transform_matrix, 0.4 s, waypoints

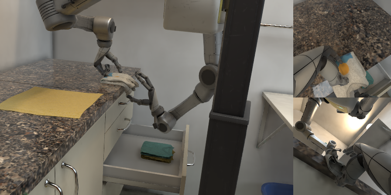R 344 -226 385, 95 19 24, -24 -5 97, 100, tips 12 10 133, 26 124 130, 6 128 133, -13 126 127. L 433 -206 451, -51 -37 -77, -82 -4 56, 33, tips 13 -17 134, 16 -85 135, 7 -47 80, -11 -44 71. Base. Camera -152 1000 742, 31 -91 -28, -93 -35 8
right matrix: -0.197 -0.235 0.952 0.344 0.980 -0.045 0.191 -0.226 -0.002 0.971 0.240 0.385; gripper: 0.100; thumb: 0.012 0.010 0.133; index: 0.026 0.124 0.130; middle: 0.006 0.128 0.133; ring: -0.013 0.126 0.127
left matrix: 0.242 -0.824 -0.512 0.433 -0.926 -0.040 -0.374 -0.206 0.288 0.565 -0.773 0.451; gripper: 0.033; thumb: 0.013 -0.017 0.134; index: 0.016 -0.085 0.135; middle: 0.007 -0.047 0.080; ring: -0.011 -0.044 0.071
base: 0.000 0.000 0.000

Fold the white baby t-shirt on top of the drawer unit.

right matrix: -0.196 -0.234 0.952 0.355 0.981 -0.045 0.191 -0.224 -0.002 0.971 0.238 0.385; thumb: 0.013 0.011 0.133; index: 0.026 0.126 0.130
left matrix: 0.242 -0.824 -0.512 0.433 -0.926 -0.040 -0.375 -0.206 0.288 0.565 -0.773 0.451; thumb: 0.013 -0.016 0.135; index: 0.016 -0.085 0.136; middle: 0.007 -0.048 0.080; ring: -0.011 -0.044 0.072
